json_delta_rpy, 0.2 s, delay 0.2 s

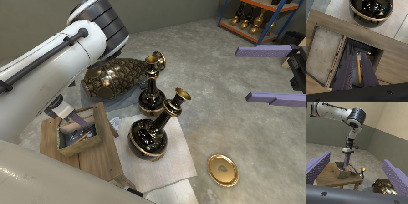R 465 -92 905, -21 97 -7, 96 22 18, 128. L 337 435 585, 16 -8 -98, -29 -96 3, 19. Head 20 50. Camera 142 26 1107, 60 22 -76, 34 -94 0

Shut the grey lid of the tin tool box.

{"right": {"position": {"x": 0.0, "y": -0.1, "z": 0.0}}, "left": {"position": {"x": -2.0, "y": 21.2, "z": 3.1}, "rotation": {"roll": -5.2, "pitch": -2.1, "yaw": 5.8}, "grip": 0.34}}
